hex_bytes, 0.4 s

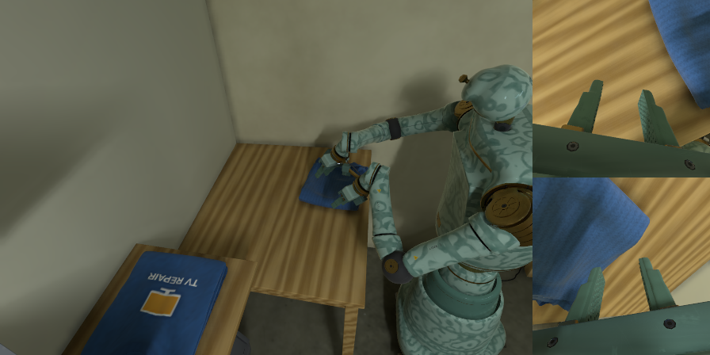R 124 898 1052, -46 86 23, -79 -29 -54, 40. L 163 893 870, -52 81 26, 76 30 57, 41. Base. Camera 1042, -8 64 76, 99 12 0

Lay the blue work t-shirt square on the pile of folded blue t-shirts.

86D8FC88283878E5699BE8639B78167F98B857BA09800800800
